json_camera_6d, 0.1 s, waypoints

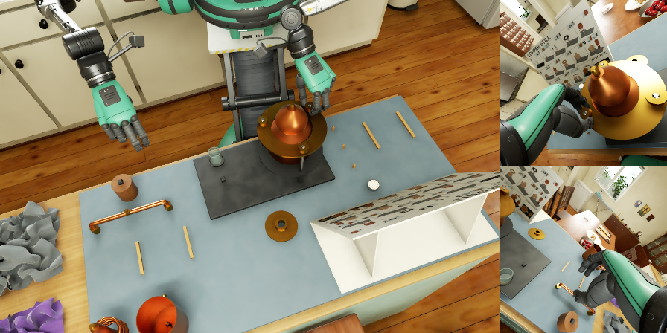R -256 -68 850, 13 62 78, 45 66 -60, 37, tips 15 21 124, 24 73 125, 6 72 125, -10 40 66, -21 39 59. L 153 -157 948, 7 51 86, -58 -68 45, 17, tips 19 -31 124, 23 -65 125, 5 -62 125, -9 -40 59, -21 -40 54. Base. Camera 929, -7 -51 -85
{"right": {"position": [-0.256, -0.068, 0.850], "rotation": [0.885, -0.424, 0.193, 0.448, 0.661, -0.601], "gripper": 0.037, "thumb": [0.015, 0.021, 0.124], "index": [0.024, 0.073, 0.125], "middle": [0.006, 0.072, 0.125], "ring": [-0.010, 0.040, 0.066], "little": [-0.021, 0.039, 0.059]}, "left": {"position": [0.153, -0.157, 0.948], "rotation": [-0.809, 0.530, -0.253, -0.584, -0.676, 0.450], "gripper": 0.017, "thumb": [0.019, -0.031, 0.124], "index": [0.023, -0.065, 0.125], "middle": [0.005, -0.062, 0.125], "ring": [-0.009, -0.040, 0.059], "little": [-0.021, -0.040, 0.054]}, "base": [0.000, 0.000, 0.000]}

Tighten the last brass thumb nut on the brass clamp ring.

{"right": {"position": [-0.255, -0.068, 0.849], "rotation": [0.888, -0.418, 0.194, 0.444, 0.663, -0.602], "gripper": 0.037, "thumb": [0.015, 0.020, 0.124], "index": [0.023, 0.072, 0.126], "middle": [0.007, 0.072, 0.125], "ring": [-0.010, 0.040, 0.066], "little": [-0.021, 0.040, 0.059]}, "left": {"position": [0.151, -0.156, 0.947], "rotation": [-0.967, 0.245, -0.071, -0.246, -0.821, 0.516], "gripper": 0.002, "thumb": [0.016, -0.056, 0.114], "index": [0.021, -0.052, 0.121], "middle": [0.006, -0.052, 0.121], "ring": [-0.009, -0.041, 0.057], "little": [-0.021, -0.041, 0.052]}, "base": [0.000, 0.000, 0.000]}
